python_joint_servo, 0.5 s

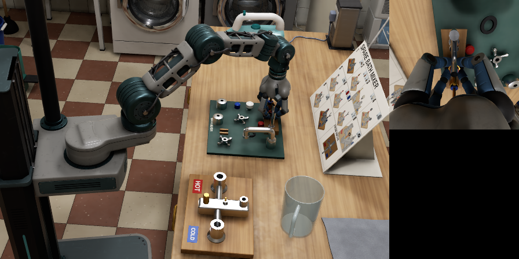R joints -13 -3 47 66 0 67 -108, 695 174 46, 0 0 -100, -56 83 0, 20, tips 0 -19 156, 19 0 157, 0 20 157, -20 0 157. Torso joints 579. Base. Camera 187 -1316 1221, 12 77 -63, 99 -13 3
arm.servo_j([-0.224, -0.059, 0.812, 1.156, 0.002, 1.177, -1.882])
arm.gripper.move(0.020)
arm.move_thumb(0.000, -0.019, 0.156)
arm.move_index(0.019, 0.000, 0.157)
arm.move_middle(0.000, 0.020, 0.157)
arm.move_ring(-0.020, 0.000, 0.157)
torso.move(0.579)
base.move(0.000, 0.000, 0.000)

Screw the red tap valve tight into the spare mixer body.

arm.servo_j([-0.215, -0.089, 0.595, 1.202, 0.103, 1.273, -1.945])
arm.gripper.move(0.005)
arm.move_thumb(0.000, -0.005, 0.150)
arm.move_index(0.000, 0.000, 0.146)
arm.move_middle(0.000, -0.002, 0.145)
arm.move_ring(0.003, 0.000, 0.145)
